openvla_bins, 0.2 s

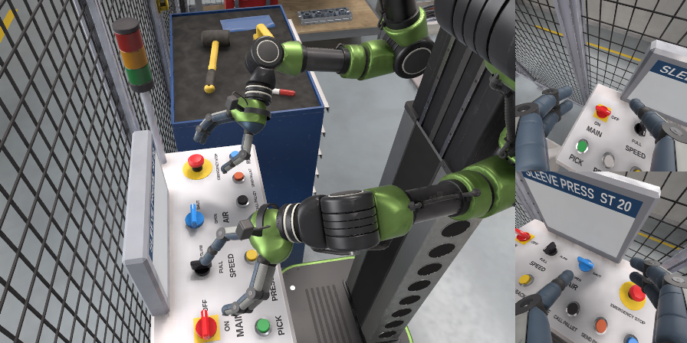R -97 -44 886, -68 70 19, -61 -69 38, 80, tips 0 -49 146, 12 49 147, -12 49 147. L -59 178 639, -68 70 21, -48 -65 59, 81, tips 0 50 146, 12 -49 146, -12 -48 147. Camera 1734, -1 -67 -75

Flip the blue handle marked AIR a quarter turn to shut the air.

129 121 127 126 133 130 166 128 127 128 128 128 128 128 128 128 126 128 128 128 128 128 165 128 128 128 128 128 128 128 128 128
